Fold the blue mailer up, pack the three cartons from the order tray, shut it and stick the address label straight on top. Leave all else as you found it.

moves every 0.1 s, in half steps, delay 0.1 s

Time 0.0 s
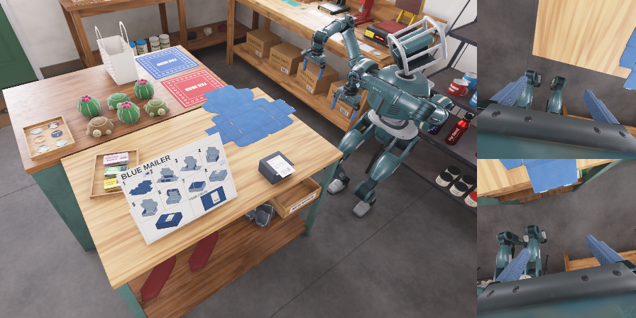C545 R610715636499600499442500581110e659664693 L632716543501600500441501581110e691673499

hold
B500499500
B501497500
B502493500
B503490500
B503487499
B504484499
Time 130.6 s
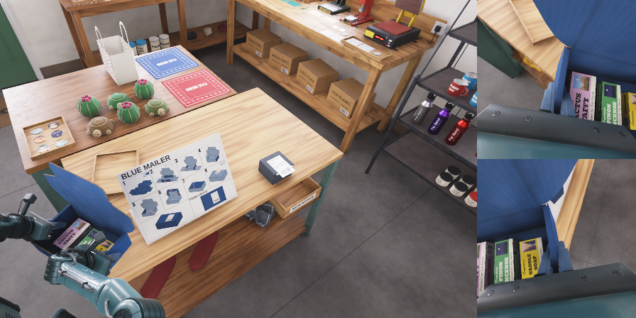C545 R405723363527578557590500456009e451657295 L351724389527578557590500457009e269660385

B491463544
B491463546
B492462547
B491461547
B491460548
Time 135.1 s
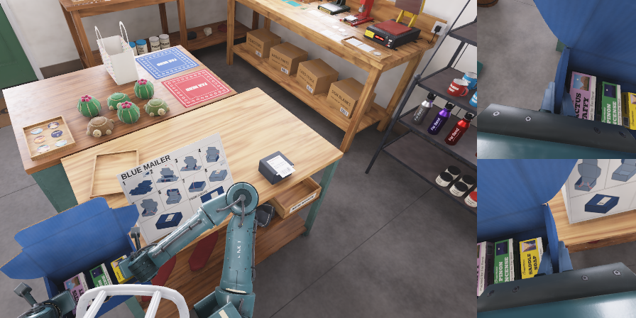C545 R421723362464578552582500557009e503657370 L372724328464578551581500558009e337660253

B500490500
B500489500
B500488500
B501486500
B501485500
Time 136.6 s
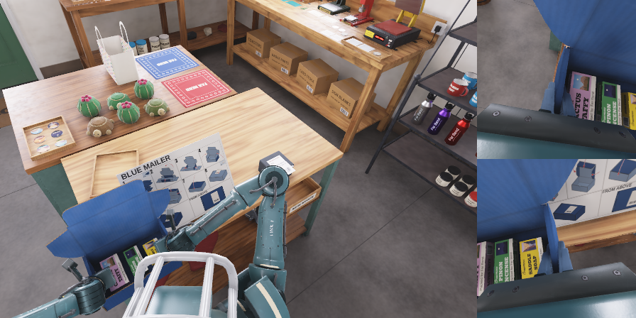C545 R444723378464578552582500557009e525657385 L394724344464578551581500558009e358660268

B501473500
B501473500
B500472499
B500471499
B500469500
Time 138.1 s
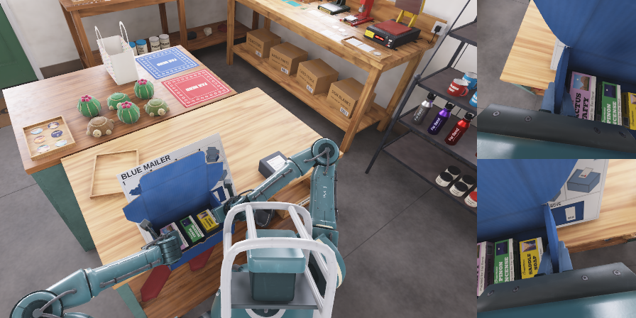C545 R486723409464578552582500557009e567657415 L436724374464578551582500558009e400660298

B501463499
B501462500
B500461500
B500460500
B500460499
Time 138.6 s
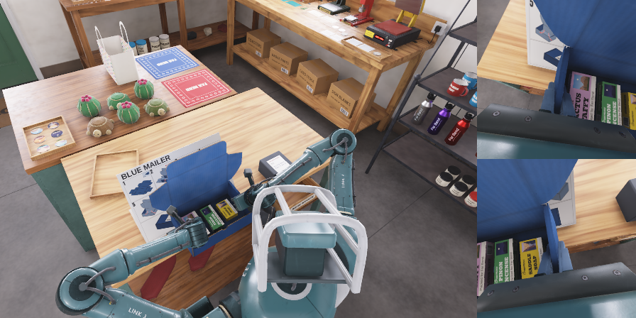C545 R503723421464578552582500557009e584657427 L453724387464578551582500558009e417660310

B500460499
B500460500
B501459500
B501459500
B500459499
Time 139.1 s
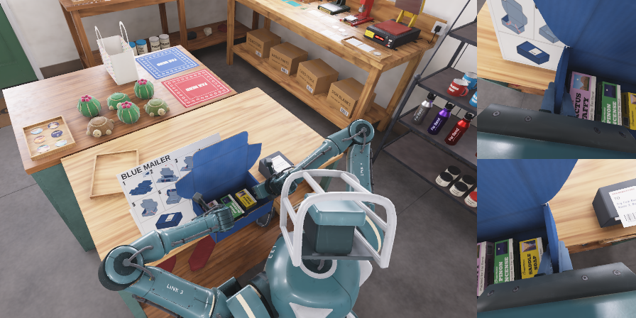C545 R521723434464578552582500557009e602657439 L472724399464578551582500557009e435660323

B500458499
B500458500
B501459500
B501459500
B500459499
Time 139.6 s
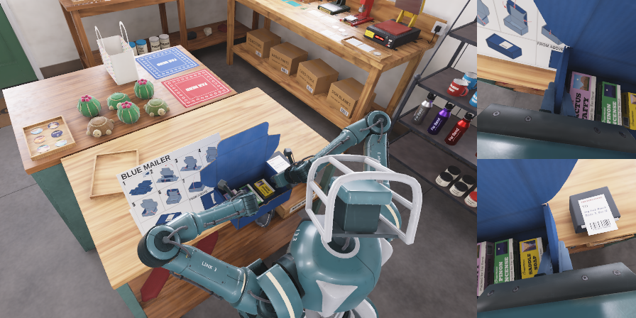C545 R538723445464578552583500557009e620657452 L488724411464578551582500557009e453660337

B500458500
B500458500
B500458500
B500458499
B501459499
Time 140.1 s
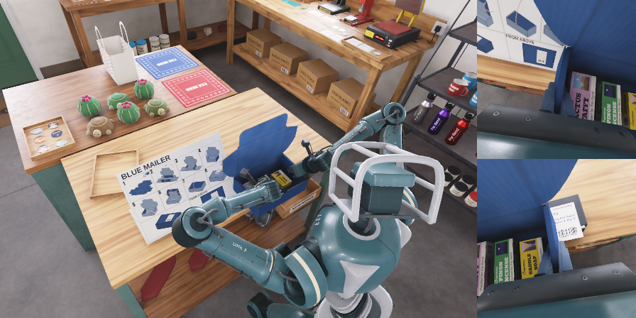C545 R559723460465578552583500556009e639657465 L509724426464578551582500557009e472660350

B501460499
B500460500
B500459500
B500460500
B501461500
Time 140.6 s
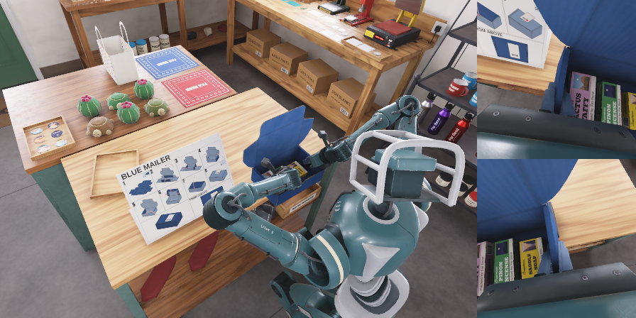C545 R577723473465578552583500556009e657657478 L527724439464578551582500557009e490660363

B501461500
B500461499
B500461499
B500463500
B500464500
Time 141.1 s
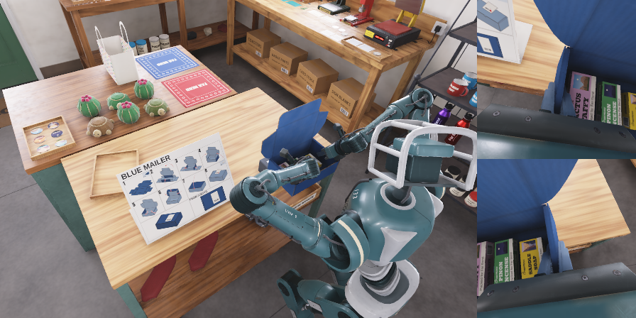C545 R595723485465578552583500556009e675657490 L545724451464578551582500557009e507660375

B500464500
B501464499
B501465499
B500465500
B500466500
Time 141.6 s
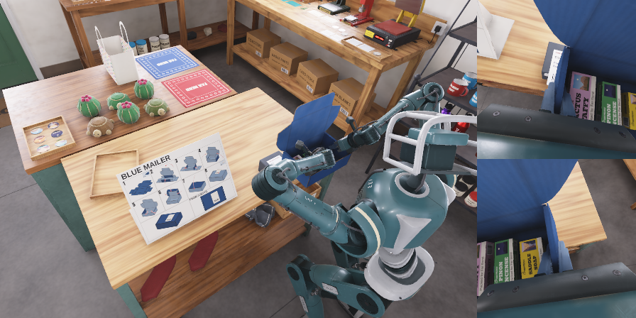C545 R611723496465578552583500556009e691657501 L560724462464578551582500557009e523660387

B500467500
B500468500
B500469500
B500469499
B500470499
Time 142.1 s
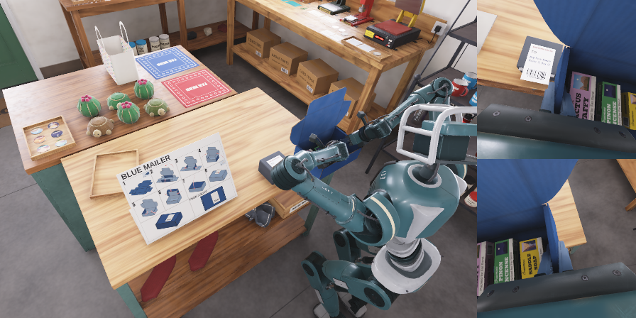C545 R625723506465578552583500556009e706657511 L575724472464578551582500557009e538660397

B501472500
B501473500
B500473500
B500474500
B500475500
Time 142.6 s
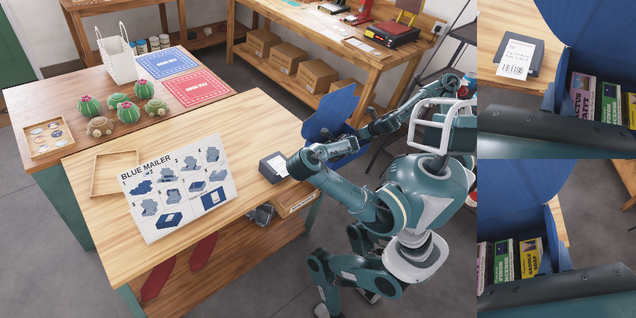C545 R638723515465578552583500556009e719657520 L588724481464578551582500557009e551660406

B500476499
B500477499
B500479500
B500480500
B500481500
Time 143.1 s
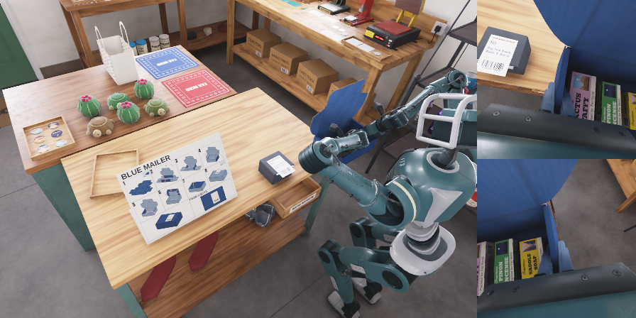C545 R648723522465578552583500556009e729657527 L598724488464578551582500557009e561660413

B501481500
B501483500
B500484500
B500485500
B500486500
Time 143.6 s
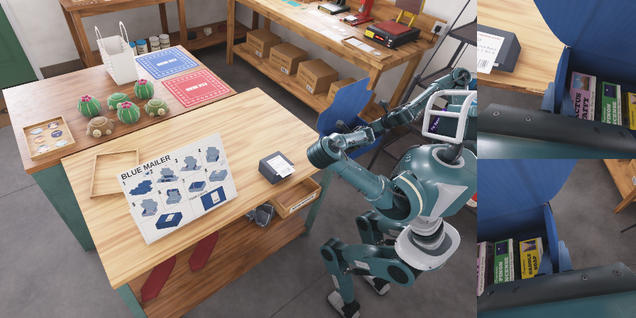C545 R656723527465578552583500556009e737657533 L606724494465578551582500557009e569660419

B500488500
B500489500
B500490500
B500491500
B500493500
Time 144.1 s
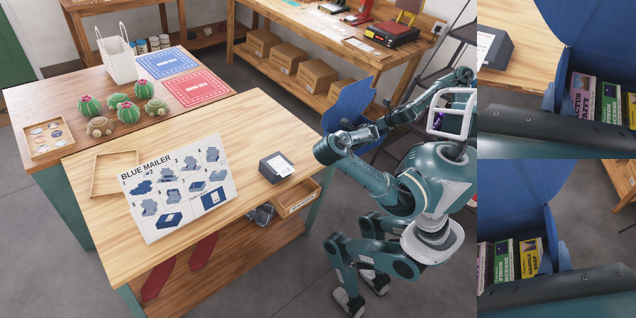C545 R661723531465578552583500556009e743657537 L611724497464578551582500557009e575660423

B500494500
B500495499
B500497499
B500498500
hold
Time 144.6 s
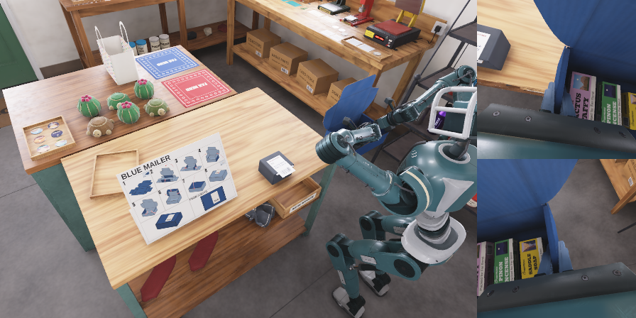C545 R663723532465578552583500556009e745657538 L613724499465578551583500556009e577660424

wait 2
R500500500 L500500500500500500500
B500498502
B501495506
B503492511
B504488516
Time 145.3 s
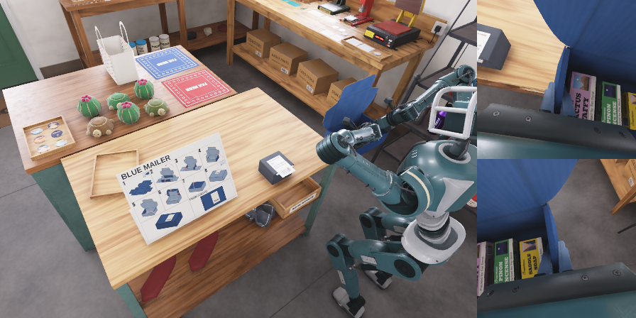C545 R663723533465578552583500556009e745657539 L613724499464578551582500557009e578660424

B505484521
B505480525
B506477529
B508474534
R500498500 B509472537
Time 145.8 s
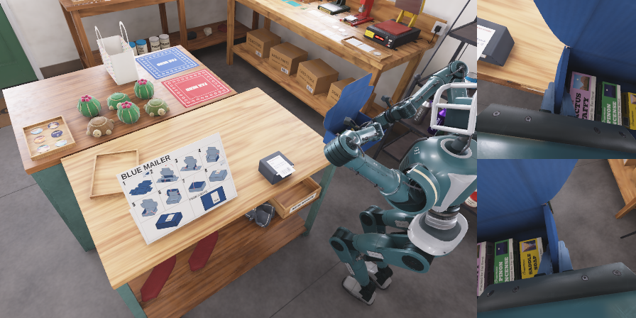C545 R661723537460578549578500563009e742657551 L614724499460578548577500564009e585660422

B510469540
B510467543
B511465546
B511464547
B512463548
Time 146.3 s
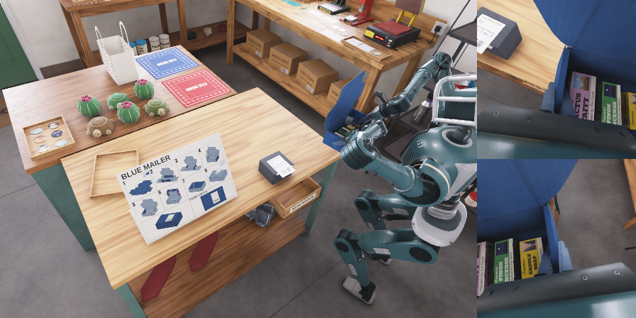C545 R655723544453578542567500574009e733657570 L615724500453578541566500575009e598660419

B512462550
B512462550
B512462549
B512462549
B511463548
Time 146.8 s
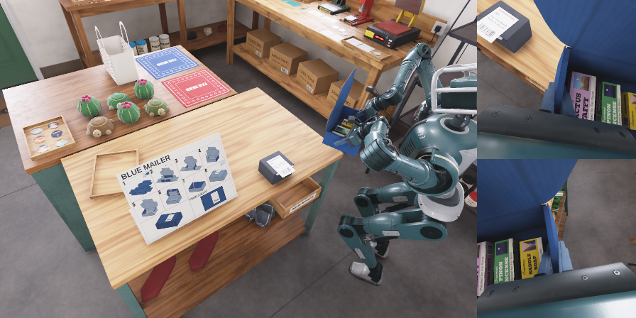C545 R647723552446578533552500585009e719657592 L616724500446578532551500586009e615660418

B511465546
B511467544
B510469541
B509471538
B508473535
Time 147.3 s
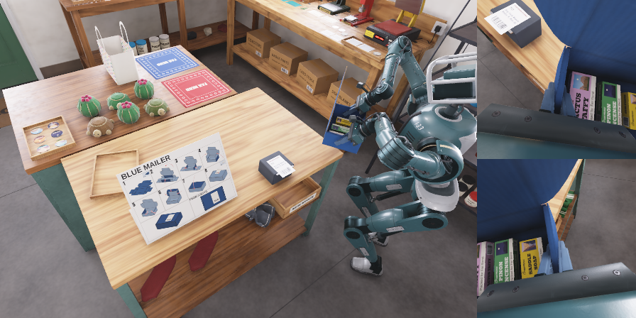C545 R639723558442578523537500593009e703657609 L617724501442578522536500593009e629660420

B507476531
B506479527
B505483522
B504486518
B503490514
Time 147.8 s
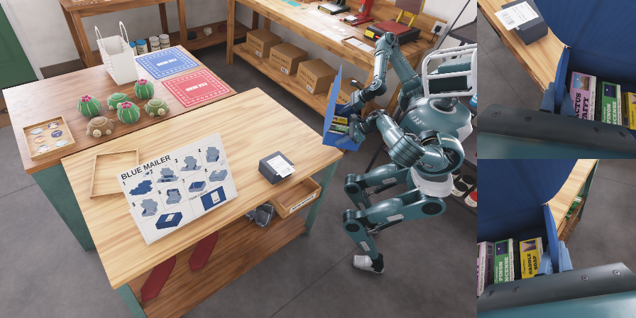C545 R633723561439578516526500597009e691657619 L617724502440578516525500597009e639660423

B501494508
hold
hold
hold
hold
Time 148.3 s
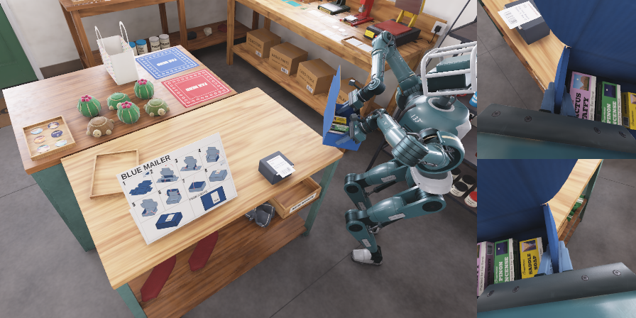C545 R632723561439578515523500597009e688657621 L617724502439578514522500597009e641660423

hold
R470512499 L470512499
R438526498 L440526498500498500500
R421534497500498500500 L425534498
R423532497e461520479 L427532498e486524502
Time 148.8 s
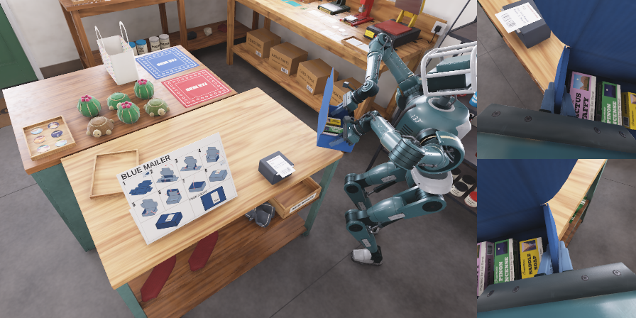C545 R623727561439578514523500597009e684659620 L609728502439578514522500598009e640663423

R425530498500498502500e461520477 L429530498500498502500e487520506
R423530497e463522478 L427530498e485522508
R423532497500498500500e463526476 L427530498500498500500e484524510
R426530496500498500500e463526476 L429530498e484522513
R430534496e463530476 L433534499500498500500e483522515
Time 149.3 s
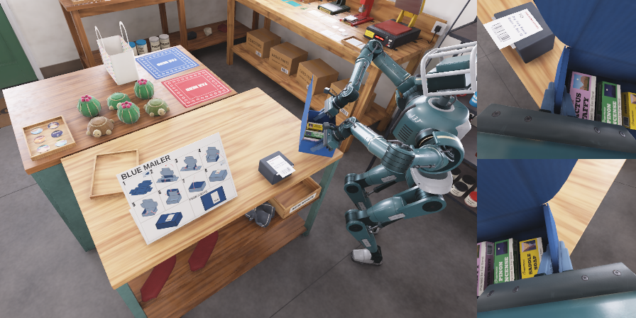C545 R602736561439578513521500598009e674665614 L589737501439578512521500598009e636669424

R438542498500498502500e465532476 L441540500e483526517
R462552498e473532481 L464550500e483528515
R486554498 L486556502e486528512
R498546498 L498548502e488524508
R500534498500500500521 L502534500502498500521e493516505
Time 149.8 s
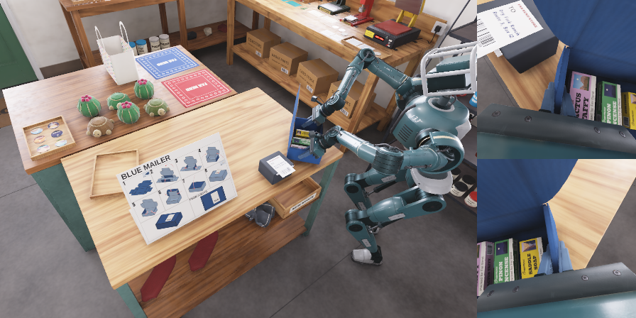C545 R591749561439578513521500598009e666674609 L578750501439578512520501598009e631677428

R500516498 L502514500e498506502
L502504500500500500500
R502500500
hold
hold
hold
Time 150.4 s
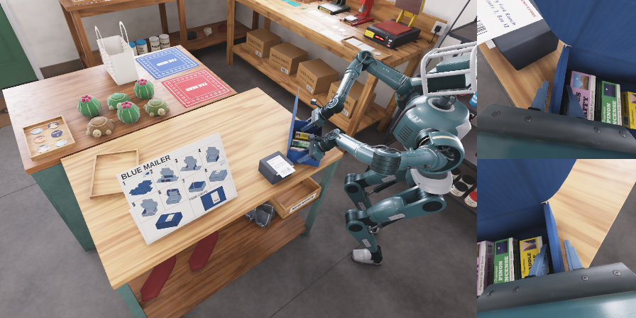C545 R591752560439578513521500598030e664676609 L579753501439578512520500598030e630679429

hold
hold
L500500498
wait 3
R498486502498498498500 L500484498500500498500
R497466506498498498506 L503462496500502498506
R503432509500494500500 L506430491500506500500
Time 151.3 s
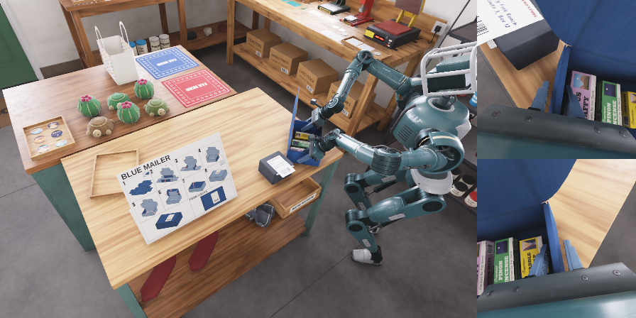C545 R591751560439578512520500598030e665676609 L579752501439578512520500598030e631678428

R510412514500484500500 L507412483500514502500
R511424534499464504500e563470559 L498424463499536504500e548478429
R510452552501446506500e578492578 L488450447499556506500
R507468556501440508500e578514578 L483468442501558506500
R506472552501444508500e569520562 L483472446501554508500
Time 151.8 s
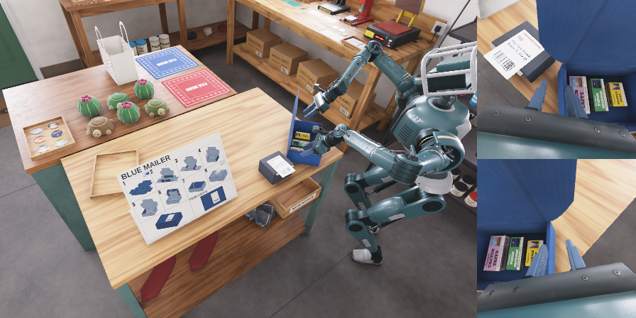C545 R593733568436577497495500600036e679669622 L578734494443577528544501590036e641673413

R502472551501448508500 L482472452501552508500
R498474548503450507500e544544542 L479474454499552508500e523548459
R494476548503450507500e529562535 L477478456499550506500e511556471
R486478548503446507500e510570524 L470480459499552506500e495550491
R477478551503442509500e488566508 L462480463499556508500e480534513
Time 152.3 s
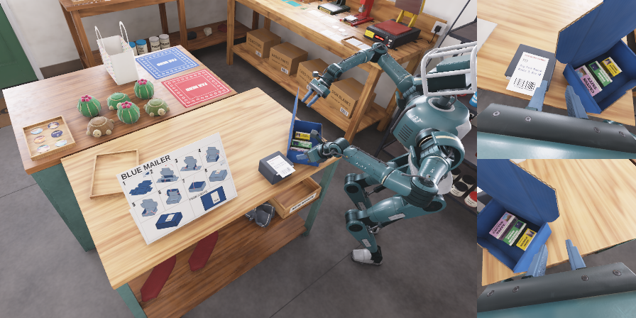C545 R593726582441574467449497586036e693679635 L573727480458574553581503559036e650684399

R468480543503438509500e463550488 L456482474501562508500
R460482520503434509500e431530462 L456484497501566508500
R457484493502434511500e414516443 L462486520501564508500
R458488473500440510500e409508428 L473490542501560508500
R463492464501448508500 L482492550501554508500
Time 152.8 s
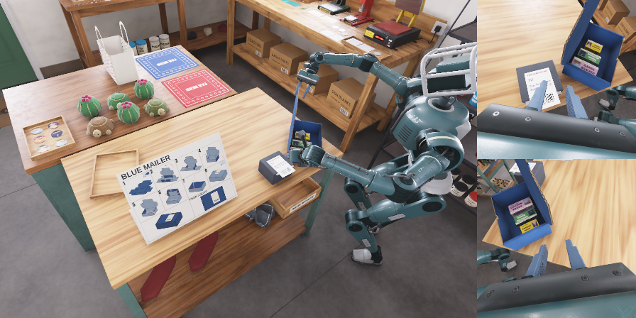C545 R585721589464571440411491544036e680691629 L563722477490571570599508506036e638689411

R476496472501466506500 L490498535501534506500
R491498490502488502500
L500498498
hold
hold
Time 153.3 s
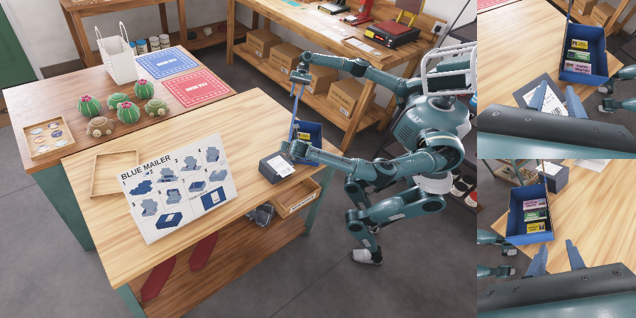C545 R580720584478570432403488519036e667691617 L561720484506570571597513480036e629690426

hold
R495500479500500500486 L505500521500500500486
R493502456 L509500544
R491502446 L510500552500502500500
R494502452500500500475 L511500546500502500478
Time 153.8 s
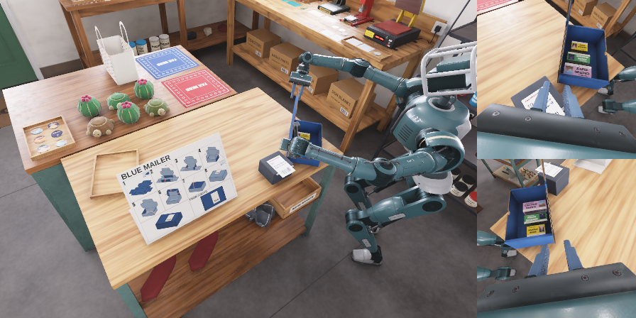C545 R579720579478570432403488519025e666691616 L561720489506570571597513480022e629690427

R503502468 L515500529
R516502487 L521500508
R515500496 L514498498
R507500497500504500500 L506498499500496500500
R509502495498524500500e533490536 L508500499502476500500
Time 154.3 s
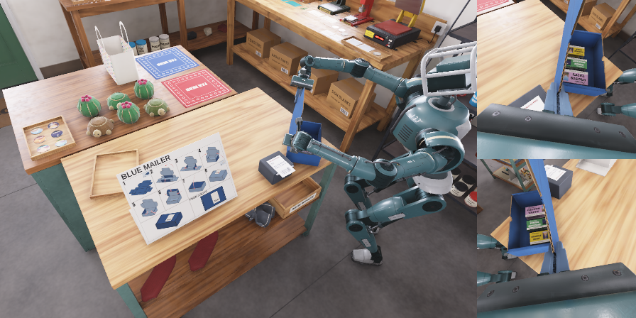C545 R580720572478570432403488519002e667692618 L565721495506570571597512479002e630690425

R517504493496546501500 L518502499506454499500e543490424
R526504490494558501500 L526500500508442499500
R525504486494562499500 L526500504508438499500
R521506483492560499500 L523500506508442499500
R519504483494554497500e531444511 L521498508508446499500e534468469
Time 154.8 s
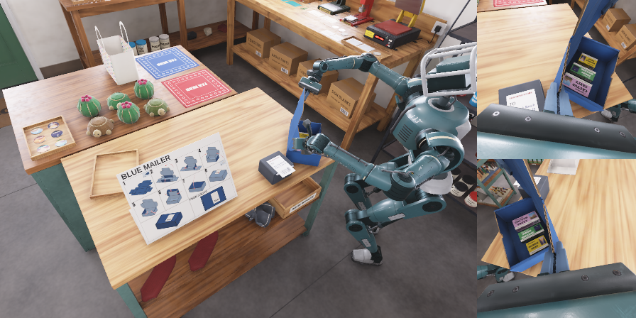C545 R584721570450566444419488557002e682689630 L570722495477567571597511520002e640688409

R517506485494548497500e515434496 L518500511509450497500e525458486
R513506484495546495500e504448488 L518500513507454497500
R511506482495544495500e492480488 L518500513507456497500e506478501
R509508481495546495500e480502487 L516502515506454499500e493502507
R508508479494552497500 L515502519508450499500e479520517
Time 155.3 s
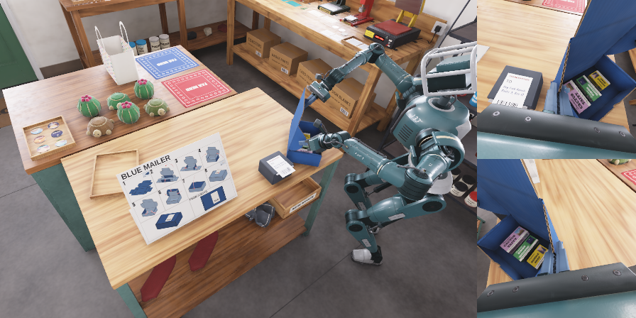C545 R588721566428563469454491588002e686677631 L575722497447564556577508563002e646679404

R506510477492556497500 L513502522508446499500e466518531
R504510474492558501500 L513504522510444502500e460504546
R506512475493558505500 L513506522511444506500
R508516477494552511500 L515510521512448510500
R510520479493546517500 L515514519515454517500
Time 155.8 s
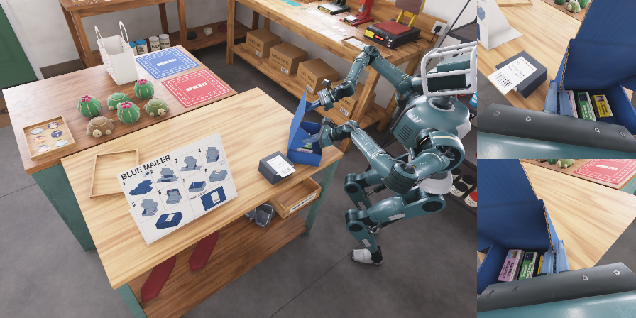C545 R590721561418557506505497600002e674676621 L579722501423559527535503594002e638681414

R511524484494536523500 L516518515516466523500
R512528486495528528500 L517520509516474527500
R514532490499518532500e467534464 L519524505513484531500e478532533
R517536495504506535500e476536474 L518528501510496536500e486536524
R518540503514490537500e488536490 L515532492501512541500e496538497
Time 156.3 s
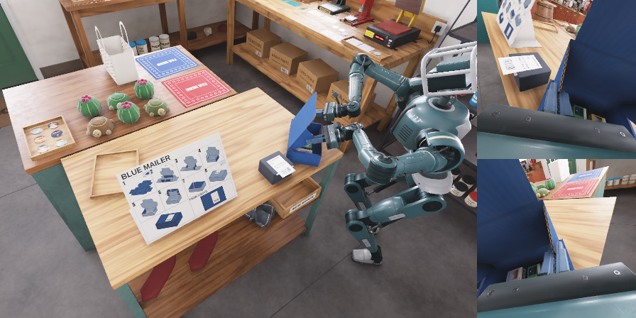C545 R594725556411533530534506594002e662682608 L584727504406534507505494600002e629688428

R517540507519480532500e497530506 L514532488493522539500e506536477
R509526506513486516500 L510520491494518521500e508518477
R504514503 L504508499
R500510502499500496500 L500500502500502498500
hold
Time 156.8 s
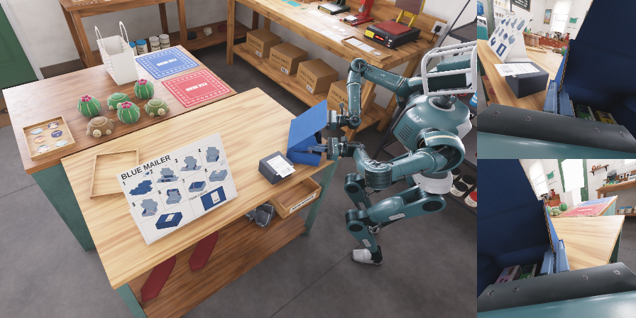C545 R597731557403507522523502597002e661687608 L587732502402508517517498598002e629694426

hold
R500510500499500496520
hold
R498502502498502498500
L500502500
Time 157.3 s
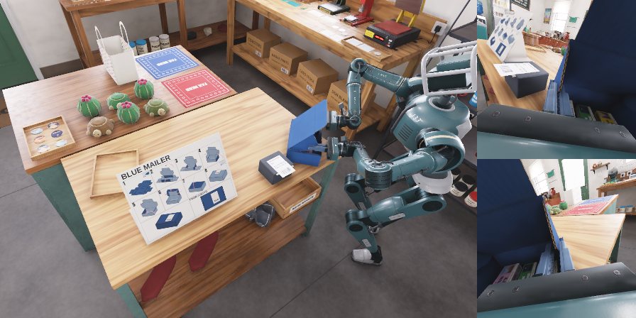C545 R597732556403508522522502598017e661688608 L587732502402509518518498598002e629694426

R511498498 L500502500
R555494485498504502500
R589486478498502498500e495502491
R568466503513486484500e531450534
R527444531525470470500e582400581
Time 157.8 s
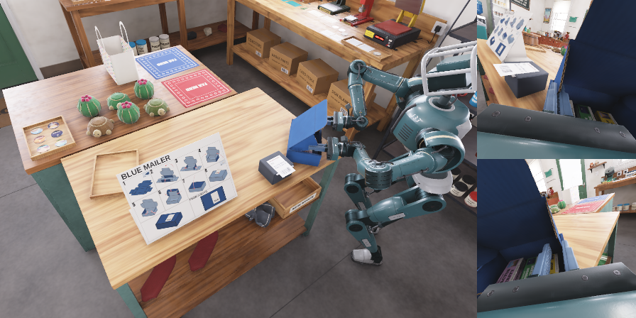C545 R608731554403509523524503597022e660689607 L587732502402508518518498598002e629695426

R497432540531464463500e615386590
R485430532533464459500
R477428527533462459500
R474430524529462462500
R476438520524466465500e578426495
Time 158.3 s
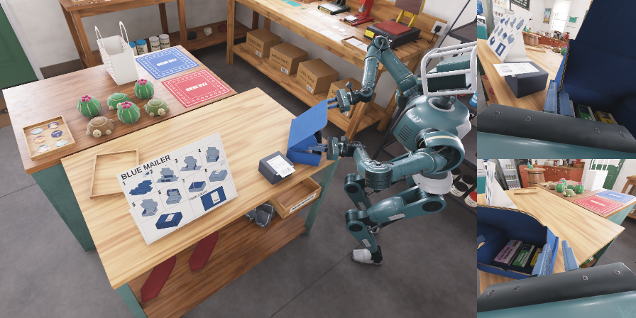C545 R608714563408539501489473596022e688663625 L587732502402508518518498598002e629695426

R479446517523470471500
R479448517523472473500e530458481
R479450515523474473500e503490494
R480452513523472471500e480508499
R479462503526468468540e462504484
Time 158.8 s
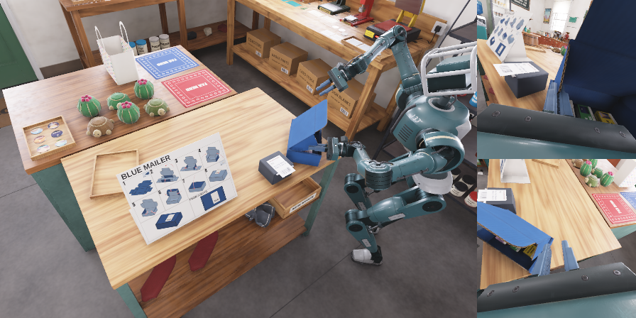C545 R602698568424564489456461581022e700650623 L587732502402508518518498598002e629695426

R479472482530464464500e442494458
R479488458533462461500e424488433
R480504438533462461500
R480516428533462461500
R480520424533462461500
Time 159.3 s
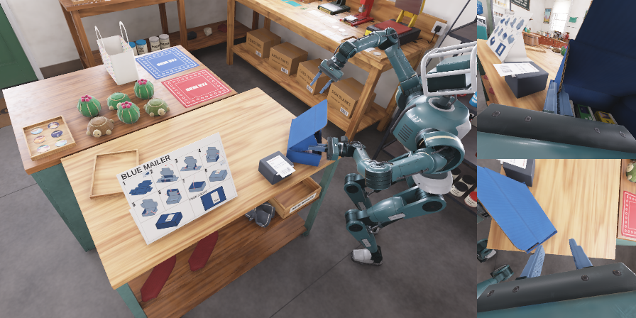C545 R596692561454588490421465550053e683649610 L587732502402508518518498598002e629695426

R479522417528466466500e422516373
R476524411522474475500e436524374
R494530428514484486500e461518417
R527540460e496502487
R540546488e512492526
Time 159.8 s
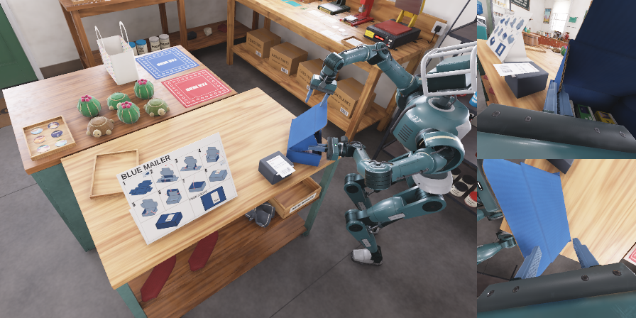C545 R592699539482598503404482520062e664653580 L587732502402508518518498598002e629695426

R533548497
R518552499
R506554501500500498500
R495550503500500498495
R489544504
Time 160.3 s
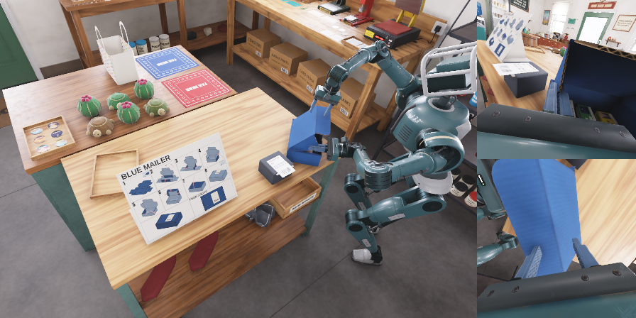C545 R598710537482598503404482520061e665654585 L587733502402507519519498598002e629695426

R487540506502500500490
R489538504
R487534504e494508499
R485530504
R487524504500502502497
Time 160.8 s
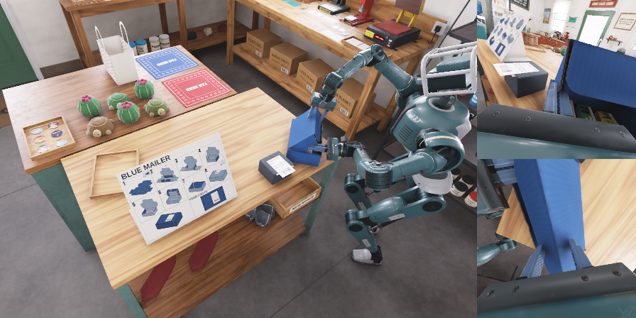C545 R596719537483598504403483519049e662658585 L587732502402508518518498598002e629695426

R491520505
R502508502
R514490500
R523474498
R525464496
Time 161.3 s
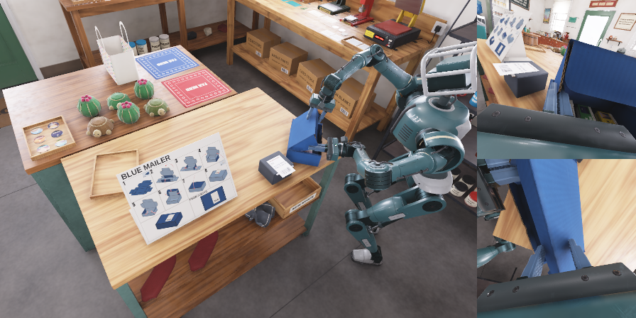C545 R596720538482598504404482520047e662657585 L587733502402508519518498598002e629695426

R519472497
R508486499500498500503
R500498502
hold
hold
